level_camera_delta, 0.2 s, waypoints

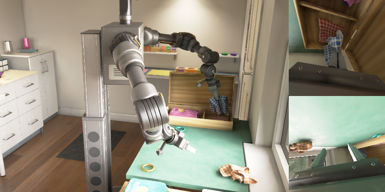R 206 653 1228, 63 62 47, -61 1 79, 70. L 469 570 1749, 39 90 19, 19 -28 94, 3. Base. Camera 742, 0 31 95, 100 -1 0

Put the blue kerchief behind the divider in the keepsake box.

R500500500 L490506512505499500501 B500500500
